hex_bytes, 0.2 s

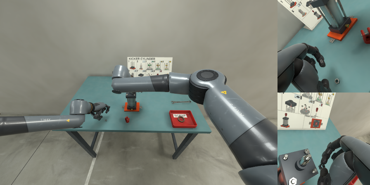R -16 452 499, -1 100 0, 81 1 59, 1, tips 17 32 107, 25 56 109, 6 45 64, -13 42 57. L -242 575 406, 0 100 0, -36 0 -93, 16, tips 17 -24 108, 26 -69 109, 6 -44 75, -13 -40 67. Base. Head 0 42. Camera 640, 0 67 74, 100 0 0

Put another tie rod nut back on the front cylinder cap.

8117E984E800800800FFF800800800800800800800800800800800800800800800800800800D59800800800800800800800800800800800800800800800800800
